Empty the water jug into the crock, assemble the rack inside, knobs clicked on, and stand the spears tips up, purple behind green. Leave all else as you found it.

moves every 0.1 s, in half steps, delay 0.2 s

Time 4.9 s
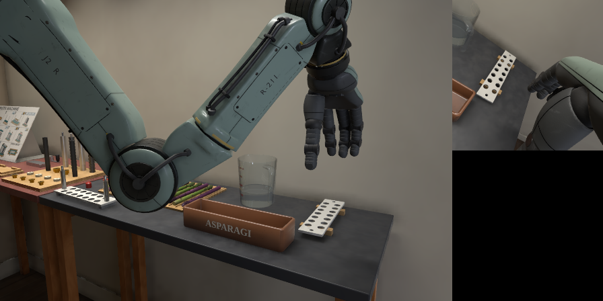C511 R548534397500600500556500583115t519487648i527625649m505626650r484626645e473536370

hold
R500506500
R500520500e500518500
R500536500e500536500
R500544500e500544500
R500546500e497544500
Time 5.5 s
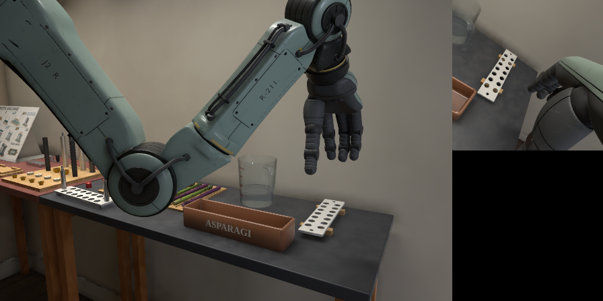C511 R548538397500600500556500583115t519487648i527625649m505626650r484626645e473540370

R500542500e500542500
R500530500e507536500
R500512500
hold
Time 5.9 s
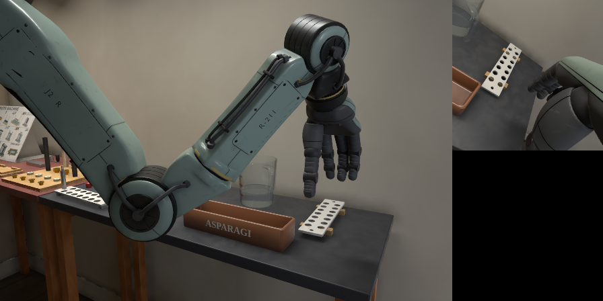C511 R548547397500600500556500583115t519487648i527625649m505626650r484626645e473549370

hold
hold
hold
hold
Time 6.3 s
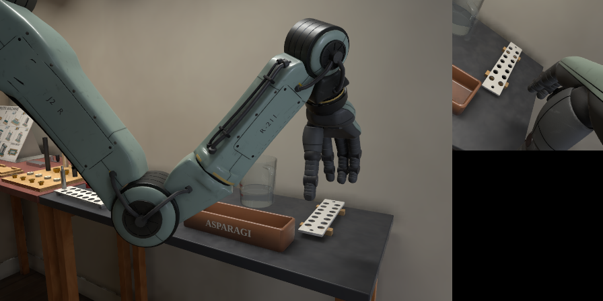C511 R548547397500600500556500583115t519487648i527625649m505626650r484626645e473550370

Rt500496499i500506498m500502499
Rt500486494i500511494m500511494r500506497
Rt500477487i500524483m500520487r500511493
Rt499476483i500525480m500520485r500521485
Rt500484486i500517484m500518484r500522483
Rt501491491i500509491m500512489r500514488
